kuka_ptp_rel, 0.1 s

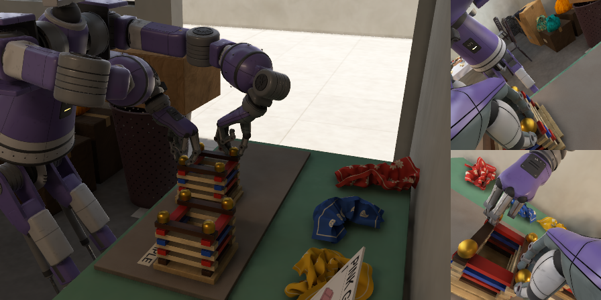R joints 116 26 -107 130 45 -91 113, 416 -23 139, 0 0 -100, 100 -9 0, 20, tips 16 28 124, 25 63 125, 6 64 126, -10 43 56. L joints 110 6 -100 43 114 -111 -146, 516 76 139, 0 0 -100, 100 -8 0, 20, tips 15 -30 124, 25 -64 125, 7 -66 125, -10 -43 56. Torso joints 445. Base. Camera 922 -1007 634, -34 85 -39, 93 37 1

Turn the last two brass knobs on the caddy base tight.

R: PTP_REL {A1 1.95, A2 3.55, A3 -2.01, A4 0.18, A5 -0.38, A6 10.16, A7 -11.26}
R: GRIP(22.0)
R: SET_thumb({thumb_x -0.3, thumb_y -2.0, thumb_z 0.3})
R: SET_index({index_x 0.2, index_y 2.0, index_z 0.0})
R: SET_middle({middle_x 0.0, middle_y 2.1, middle_z 0.1})
L: PTP_REL {A1 0.07, A2 4.18, A3 0.54, A4 4.32, A5 3.61, A6 5.73, A7 10.69}
L: GRIP(21.5)
L: SET_thumb({thumb_x 0.5, thumb_y 1.6, thumb_z 0.2})
L: SET_index({index_x 0.3, index_y -1.9, index_z 0.1})
L: SET_middle({middle_x -0.4, middle_y -1.2, middle_z 0.1})
